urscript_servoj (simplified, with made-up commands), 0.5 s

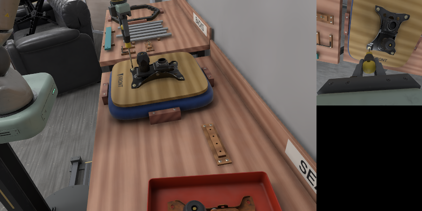R joints -7 32 40 101 -24 57 -141, 449 309 263, 1 0 -100, 30 -95 0, 31. Torso joints 557. Base. Camera 492 -770 624, 4 81 -58, 99 -13 -11
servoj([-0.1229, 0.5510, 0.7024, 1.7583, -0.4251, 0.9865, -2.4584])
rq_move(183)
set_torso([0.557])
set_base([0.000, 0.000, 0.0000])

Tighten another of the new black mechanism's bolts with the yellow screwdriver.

servoj([-0.0589, 0.5971, 0.7931, 1.7638, -0.5006, 0.9937, -2.8230])
rq_move(205)
